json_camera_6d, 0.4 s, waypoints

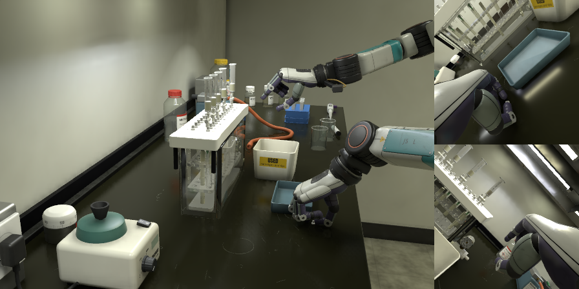R 156 -122 1283, -59 72 37, -80 -58 -16, 20, tips 15 20 122, 15 75 123, 6 36 87, -9 31 78, -18 32 70. L 200 172 959, 3 96 28, 95 7 -30, 0, tips 17 -36 104, 19 -59 104, 6 -36 87, -8 -31 78, -18 -32 70. Camera 441, 1 -96 -29
{"right": {"position": [0.156, -0.122, 1.283], "rotation": [-0.100, 0.395, -0.913, -0.802, -0.575, -0.161], "gripper": 0.020, "thumb": [0.015, 0.020, 0.122], "index": [0.015, 0.075, 0.123], "middle": [0.006, 0.036, 0.087], "ring": [-0.009, 0.031, 0.078], "little": [-0.018, 0.032, 0.070]}, "left": {"position": [0.200, 0.172, 0.959], "rotation": [0.311, -0.278, 0.909, 0.950, 0.066, -0.305], "gripper": 0.000, "thumb": [0.017, -0.036, 0.104], "index": [0.019, -0.059, 0.104], "middle": [0.006, -0.036, 0.087], "ring": [-0.008, -0.031, 0.078], "little": [-0.018, -0.032, 0.070]}}

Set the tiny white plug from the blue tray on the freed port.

{"right": {"position": [0.156, -0.123, 1.284], "rotation": [-0.100, 0.395, -0.913, -0.802, -0.575, -0.161], "gripper": 0.021, "thumb": [0.015, 0.020, 0.122], "index": [0.015, 0.076, 0.123], "middle": [0.006, 0.036, 0.087], "ring": [-0.009, 0.031, 0.078], "little": [-0.018, 0.033, 0.070]}, "left": {"position": [0.202, 0.174, 0.959], "rotation": [0.311, -0.277, 0.909, 0.950, 0.063, -0.306], "gripper": 0.000, "thumb": [0.017, -0.039, 0.104], "index": [0.020, -0.053, 0.102], "middle": [0.006, -0.036, 0.087], "ring": [-0.008, -0.032, 0.077], "little": [-0.018, -0.033, 0.071]}}
